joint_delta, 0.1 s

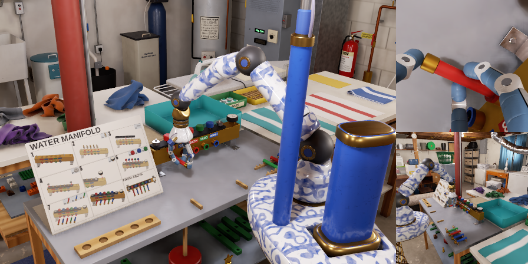R joints -39 41 5 91 -4 49 22, 439 347 73, 0 0 -100, 92 40 0, 38, tips 0 -55 146, 14 3 149, -13 3 148. Torso joints 579. Base. Camera -983 645 856, 88 -23 -41, -24 -97 2

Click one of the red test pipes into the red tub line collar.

R502508500485500506497485t500500500i484497493m516497494 B500500500
